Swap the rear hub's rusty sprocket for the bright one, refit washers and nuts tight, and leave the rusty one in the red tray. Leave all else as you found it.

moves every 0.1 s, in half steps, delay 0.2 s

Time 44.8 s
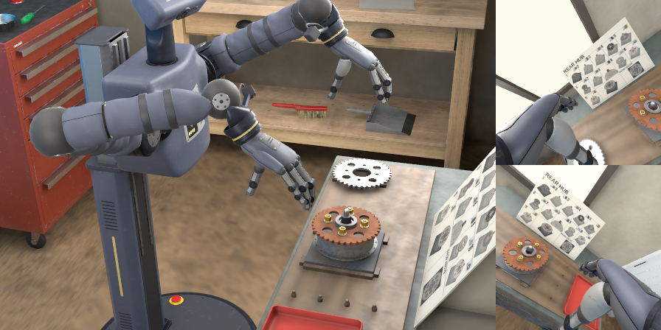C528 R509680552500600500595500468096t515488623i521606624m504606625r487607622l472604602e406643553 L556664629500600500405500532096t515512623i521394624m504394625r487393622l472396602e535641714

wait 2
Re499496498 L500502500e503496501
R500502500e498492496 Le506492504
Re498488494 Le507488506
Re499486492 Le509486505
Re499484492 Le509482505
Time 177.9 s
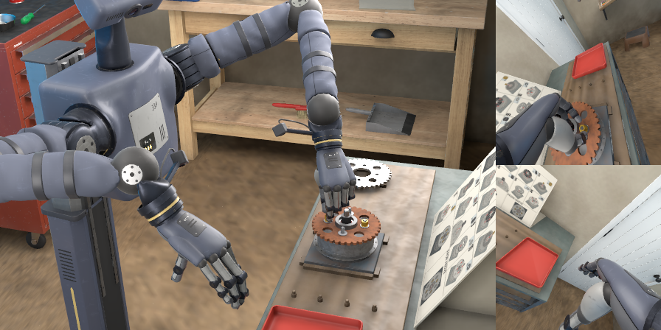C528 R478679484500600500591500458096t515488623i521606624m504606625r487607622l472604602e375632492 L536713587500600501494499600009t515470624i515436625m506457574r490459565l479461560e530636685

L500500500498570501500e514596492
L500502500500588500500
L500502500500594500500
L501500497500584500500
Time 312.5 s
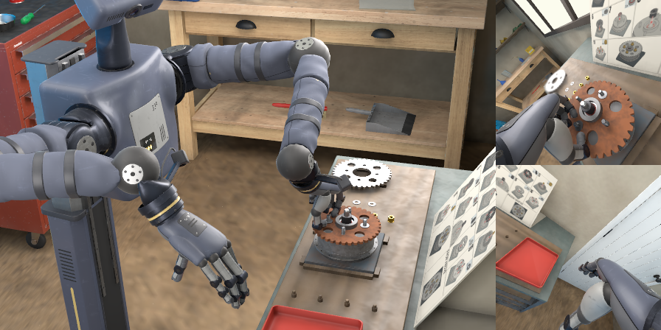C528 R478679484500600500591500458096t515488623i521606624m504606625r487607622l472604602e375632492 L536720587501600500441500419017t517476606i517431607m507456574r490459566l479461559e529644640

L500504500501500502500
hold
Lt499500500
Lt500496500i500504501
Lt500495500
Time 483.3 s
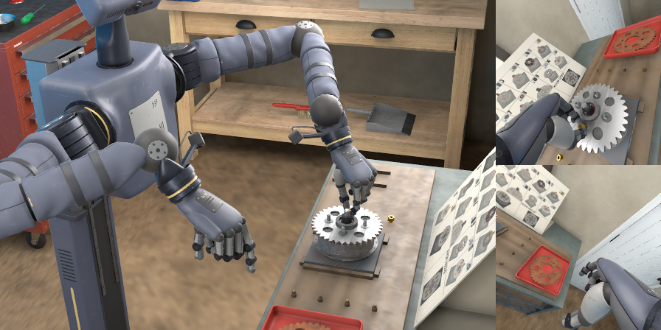C528 R484680502500600500591500458056t515499625i515595626m506544574r490540565l478539559e386648485 L549714594500600500443500582001t515464624i516441626m507455563r490459557l478458551e531651693

L498496501500490500500t500503499i499496499
L500502500500474500500t500506500i499495500m500500502r500500502l500501501
L500502500500456500500m500499504r500501503
L500500500500440500500m500501506r500500505l501502503e510498461
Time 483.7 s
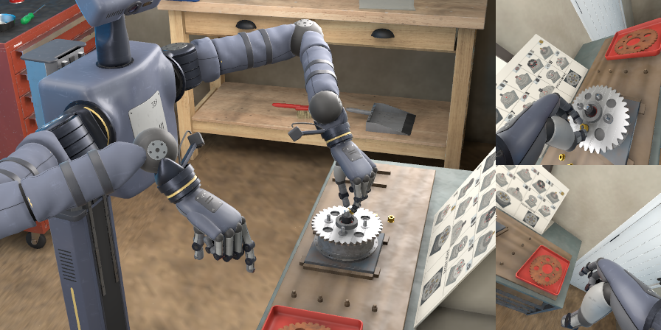C528 R484680502500600500591499458056t515499625i515595626m506544574r490540565l478539559e386648485 L549712594500600500438500578005t515467624i515439625m507455565r490460558l478459552e531650692

L499500498500436500500i500499500m500500504r500500504l501501503
L497500499502444499500
L498500501502458499500m500500502r500500502l500500502
L501500502500470500500r500500502
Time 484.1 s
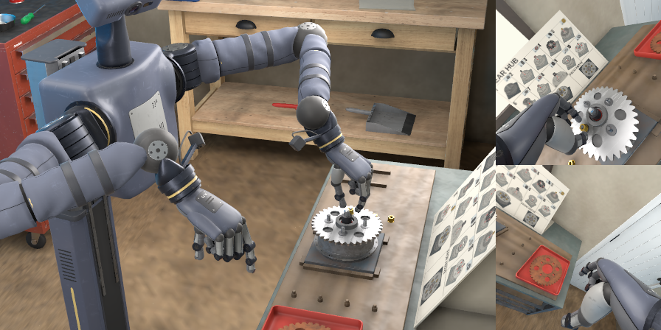C528 R484680502500600500591500458056t515499625i515595626m506544574r490540565l478539559e386648485 L549713593500600499411500546011t515471624i515435625m507456570r490460563l479460555e533650684

L501500502500482500500m499500502r500500502l500500502
Lm499500502r500500502
Ll500500502
hold
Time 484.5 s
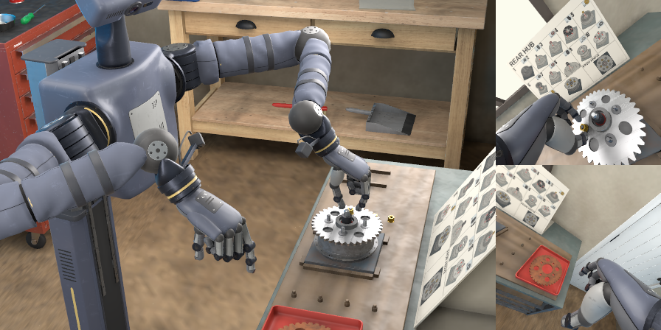C528 R484680502500600500591500458056t515499625i515595626m506544574r490540565l478539559e386648485 L549712594500600499404500528011t515471624i515435625m506456572r490460565l478460557e534651681

Lm500500501
L500500500500488500500l501500501e502494488
L500500500500466500500
L499500498500450500500
L499502498501446502500e504500448
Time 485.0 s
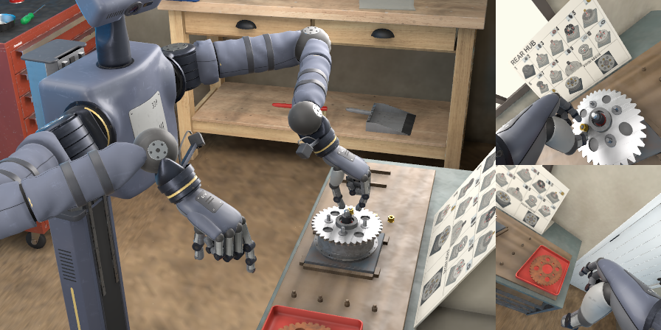C528 R484680502500600500591499458056t515499625i515595626m506544574r490540565l478539559e386648485 L549712594500600499401500516011t515471624i515435625m506456574r490460566l479461559e534650678

L500500500503458501500
L500498500502478499500
hold
hold
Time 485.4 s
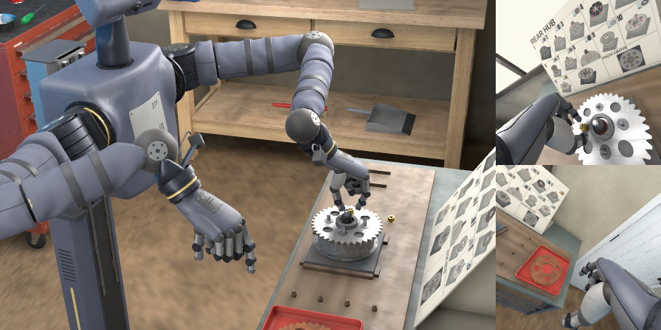C528 R484681502500600500591500458056t515499625i515595626m506544574r490540565l478539559e386649485 L549713593500600500401500487011t515471624i515435625m506456574r490460566l479461559e535650669

hold
L500508500500502500500t500496500i500505500
L500512500
L500510500500502500500i500505500
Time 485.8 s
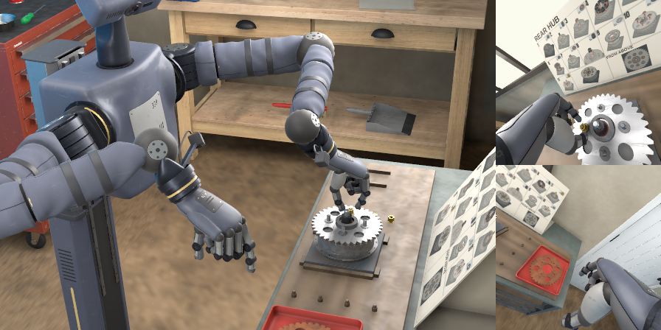C528 R484680502500600500591500458056t515499625i515595626m506544574r490540565l478539559e386649485 L549713593500600500401500487010t515471624i515436625m506456574r490460566l479461559e535651669

Lt500497500i501505500
Lt500497500i500501500
L500500500500504500500t500497501i500499500
L500500500500514500500t500496500
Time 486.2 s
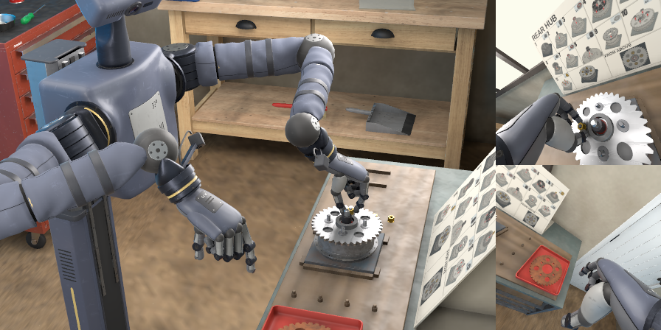C528 R484680502500600500591500458056t515499625i515595626m506544574r490540565l478539559e386649485 L549714594500600500401500487003t515466624i516440626m506456574r490460566l479461559e535651669

L500498500500528500500t500495499i501509498
L501498502500544500500t502483493i504522492m500501498r500499498l500500498
L501500502500556500500t503471486i506532484m500500497r500500497
L500500500498562501500t503468483i506533482m500500497l500500497e492496558
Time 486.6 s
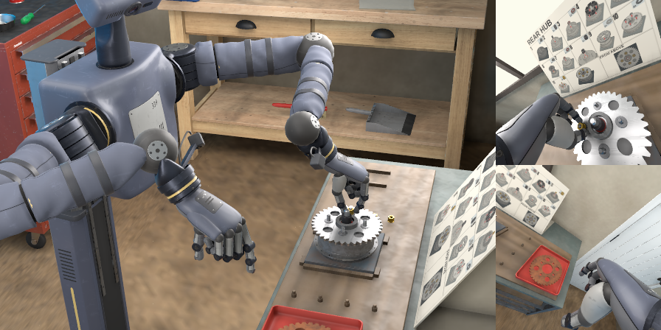C528 R484680502500600500591500458056t515499625i515595626m506544574r490540565l478539559e386649485 L549714593500600501400500503002t515465625i516440626m506456574r490460566l479461559e535651675

L498498501498562501500t503467483i505533482m500500497r500500497
L498498501500550500500m500500497r500500497l501499498
L500498500500536500500t503468484m500500497r500500497l501499498
L500498500498520501500m500500497r500500497l500499498
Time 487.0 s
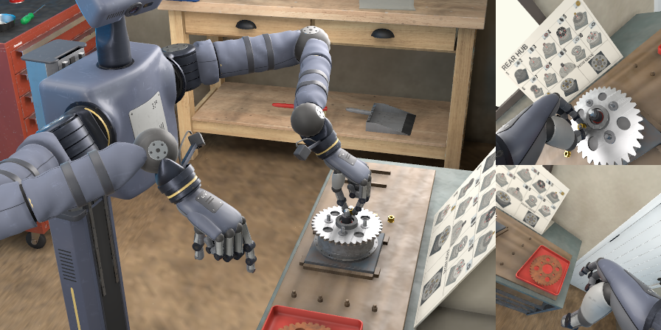C528 R484680502500600500591500458056t515499625i515595626m506544574r490540565l478539559e386649485 L549715594500600501413500549000t517464624i516442625m506456570r490460562l479460556e533651685

hold
Lt501468484m500500497r500499497l500500498
hold
Lm500500497l500499498
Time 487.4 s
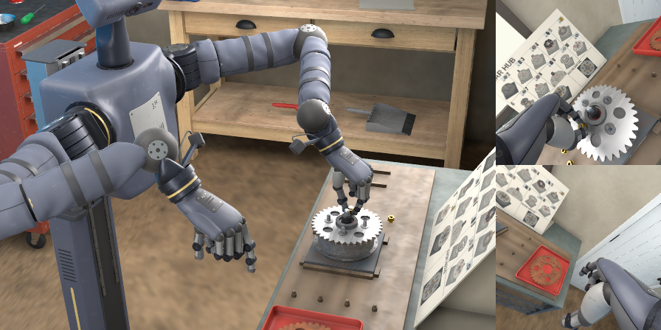C528 R484680502500600500591500458056t515499625i515595626m506544574r490540565l478539559e386649485 L549715594500600500417500556000t518464624i516442625m506456567r490460559l479459554e532651688

hold
L497498499t500468484m500499498r499499499l500499498
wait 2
L497490499t499483494i503518493
L497484499t501500500i500501500m500501500r501500500l500500501
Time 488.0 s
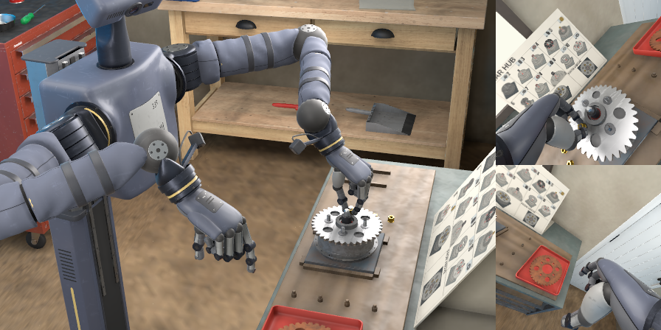C528 R484680502500600500591500458056t515499625i515595626m506544574r490540565l478539559e387649485 L549715594500600500417500556000t518464624i516442625m506455563r490458556l478458551e532651688

Lt500501500i500499500
L500490500500496500500t500502500i500498500
L499498503500480500500t500504500i500496500e503492481
L501502502500462500500t499506500i499494500m500500502r499501502l500500501
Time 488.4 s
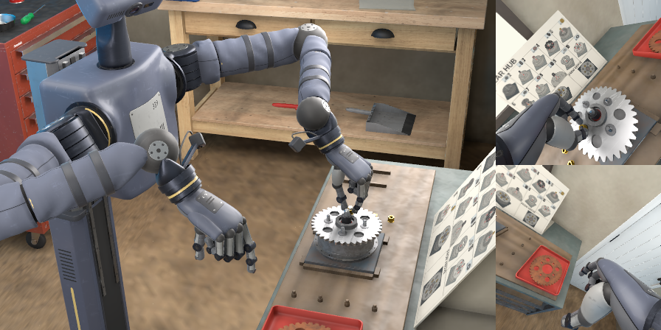C528 R484680502500600500591500458056t515499625i515595626m506544574r490540565l478539559e386649485 L549712593500600500417500556001t518465624i516442626m506455563r491458557l478458552e532650687

L500502500502444499500t498505500m500503504r500503503l501502505
L500502500502432499500m500501507r500501506l500501504
L499500498500434500500m500500504r500500504e507498440
L500500500500444500500m500500503r500500503l501502503
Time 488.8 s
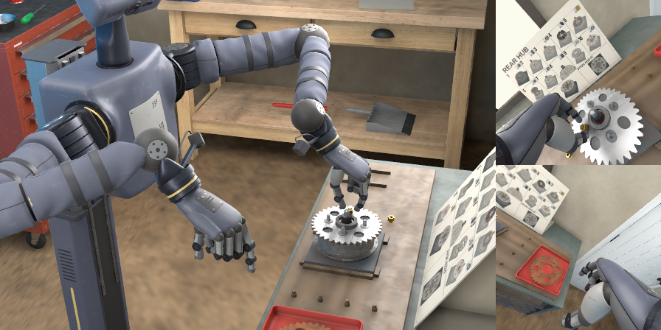C528 R484680502500600500591500458056t515499625i515595626m506544574r490540565l478539559e386648485 L549712594500600500403500526009t517470624i515436626m506457566r490460559l478459554e534650678

L500498500502460499500t499500500m500500502r500500502l501502503
L500500500503476501500m500500502r500500502l501501503
Lm500500502r500500502
L501500502500496500500m500500502
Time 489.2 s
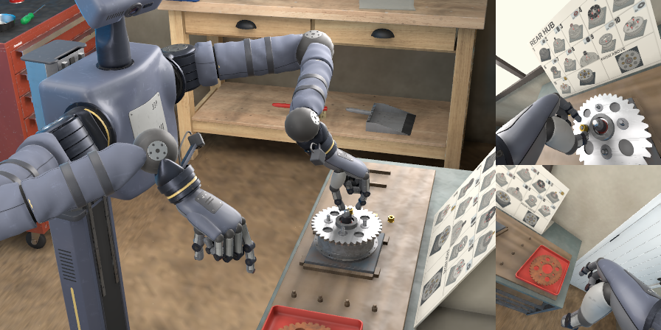C528 R484680502500600500591500458056t515499625i515595626m506544574r490540565l478539559e387649485 L549712593500600500401500488010t515471624i515435626m506457571r491460564l479461558e535650669

L498500501m500500502r499500502
hold
L500500500500506500500m500499502
L500500500500524500500
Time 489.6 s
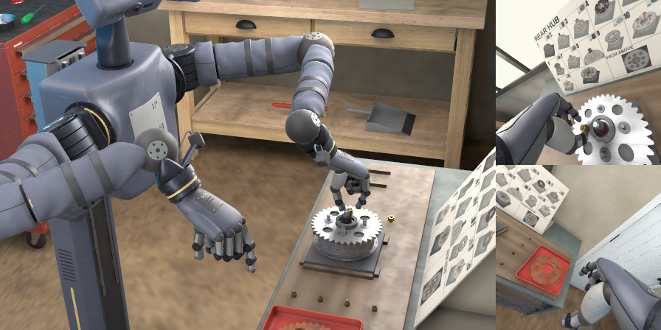C528 R484680502500600500591500458056t515499625i515595626m506544574r490540565l478539559e387649485 L549712593500600500401500486010t515471624i515435626m506457573r490460566l479461559e535651669

L501500502500544500500
L501500502500554500500e496490552
L501498502500552500500
L500498500500532500500
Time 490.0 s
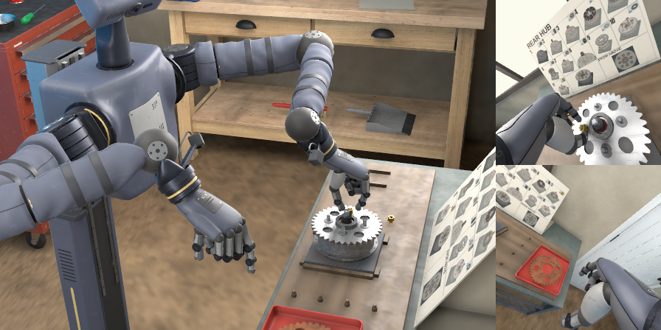C528 R484680502500600500591500458056t515499625i515595626m506544574r490540565l478539559e386649485 L549713593500600500401500514010t515471624i515435626m507457574r490460566l479461559e534650676

hold
hold
hold
hold
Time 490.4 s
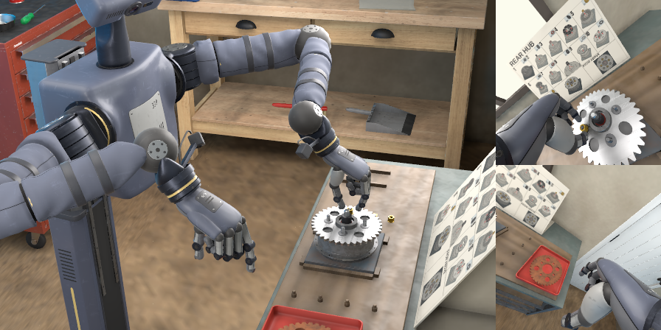C528 R484680502500600500591500458056t515499625i515595626m506544574r490540565l478539559e386649485 L549712593500600501404500528010t515471624i515435626m507457574r490460566l479461559e534649680

hold
L501500502
L501502502
hold
